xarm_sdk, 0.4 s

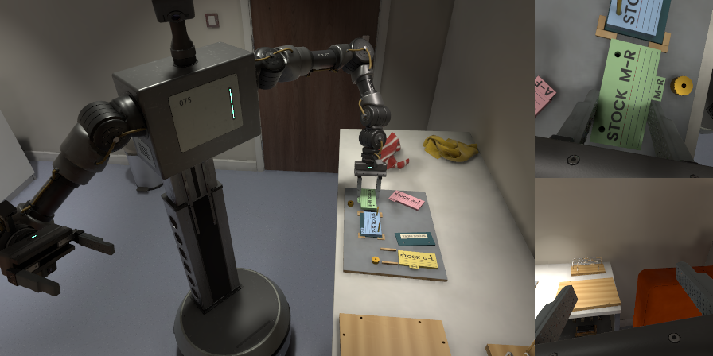R 434 -449 1304, 87 49 -7, 49 -83 27, 110. L 357 476 887, 25 -30 -92, -76 -65 0, 54. Base. Camera 974 -445 1778, -64 48 -60, 64 77 -7
right.set_servo_cartesian([433.5, -449.4, 1304.1, 104.6, -73.8, 105.5])
right.set_gripper_position(850)
left.set_servo_cartesian([356.8, 476.3, 887.3, -180.0, -23.0, -49.5])
left.set_gripper_position(416)
base.move(0.0, 0.0, 0.0)

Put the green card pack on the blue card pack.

right.set_servo_cartesian([433.2, -449.8, 1304.1, 104.6, -73.8, 105.5])
left.set_servo_cartesian([374.0, 458.7, 942.7, -180.0, -23.0, -49.5])
left.set_gripper_position(339)
